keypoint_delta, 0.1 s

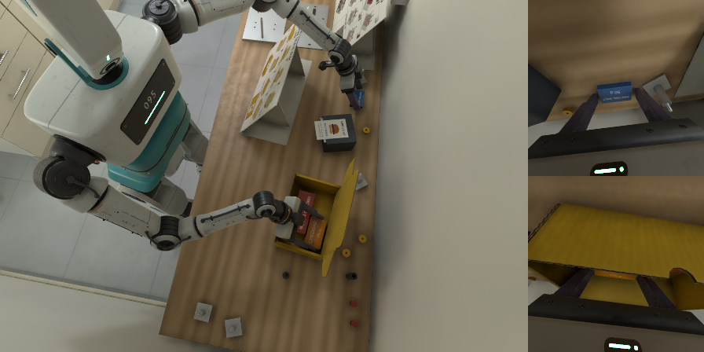R 139 1009 155, 65 73 -20, 31 0 95, 99. L 341 1013 695, 46 88 -9, 20 0 98, 88. Base. Camera 1815, -3 94 34, 100 4 0

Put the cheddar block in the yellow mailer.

R499501499503500509497500492 L500502499500499501500499501 B500500500
